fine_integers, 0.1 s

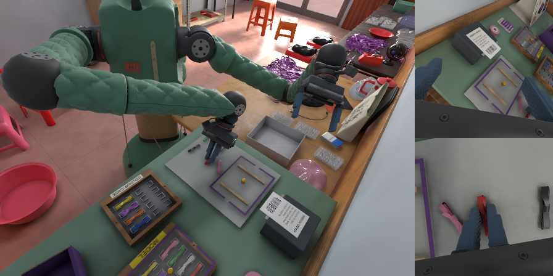R 559 236 25, 32 -34 -88, -72 -70 1, 11. L 616 520 234, 75 -40 -53, -32 -92 24, 110. Camera 1037 120 655, -67 14 -73, 15 99 6
55932,23645,2503,26447,-11183,6577,1084,61579,51953,23403,24499,-2495,12667,11000

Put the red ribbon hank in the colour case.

56089,23516,3868,26446,-11185,6577,0,61593,51957,23396,24494,-2498,12659,11000
